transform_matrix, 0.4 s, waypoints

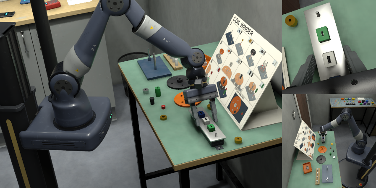R 565 -30 43, 22 -43 -88, -89 -45 0, 55. Base. Camera 694 -1389 968, -22 84 -50, 98 19 -10
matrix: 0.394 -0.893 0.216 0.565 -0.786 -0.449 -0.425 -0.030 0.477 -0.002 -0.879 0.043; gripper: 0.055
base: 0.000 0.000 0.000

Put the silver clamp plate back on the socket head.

matrix: 0.394 -0.894 0.216 0.564 -0.787 -0.449 -0.423 -0.030 0.475 -0.004 -0.880 0.044; gripper: 0.068
